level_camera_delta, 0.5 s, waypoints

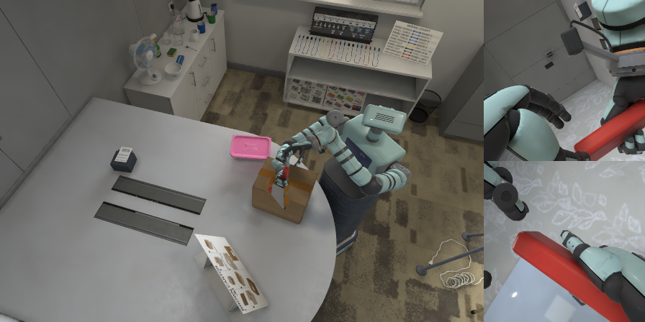R 196 1200 713, 60 -41 -69, -79 -15 -59, 0, tips 55 81 65, 18 33 66, 4 34 61. L 193 1152 796, -47 30 -83, 87 2 -49, 41, tips 13 -13 104, 17 -66 105, 3 -67 105. Base. Camera 2758, -1 82 57, 100 2 0

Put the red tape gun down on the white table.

R498501496501500500500t499499502i500500495m501501493 L478505462501500501498t500500500i500501500m500502500 B500500500
